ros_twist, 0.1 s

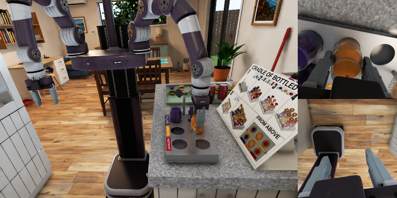R 358 -236 174, -1 0 -100, 19 -98 0, 67. L 415 456 100, 0 0 -100, 100 0 0, 57. Base. Camera 1000 312 480, -90 -9 -43, -7 100 -6

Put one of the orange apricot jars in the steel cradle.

right_twist: {linear: {x: 0.000, y: 0.000, z: 0.000}, angular: {x: 0.00, y: 0.00, z: 0.00}}
right_gripper: {position: 0.067}
left_twist: {linear: {x: -0.001, y: 0.000, z: -0.035}, angular: {x: 0.00, y: 0.00, z: 0.00}}
left_gripper: {position: 0.048}
cmd_vel: {linear: {x: 0.000, y: 0.000}, angular: {z: 0.00}}
